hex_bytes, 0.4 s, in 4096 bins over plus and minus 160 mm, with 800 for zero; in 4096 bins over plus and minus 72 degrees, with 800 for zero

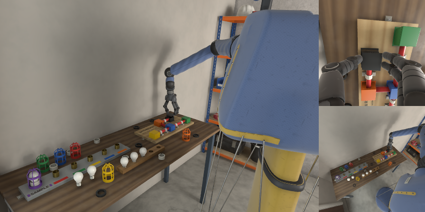R 138 657 1768, 10 99 -1, 75 -8 -65, 53, tips 0 -38 176, 15 38 178, -15 38 178. Base. Camera 744, 2 32 95, 100 -5 0

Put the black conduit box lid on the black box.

7DF7E086C80380F7F2BFF800800800800800800800800800800800800
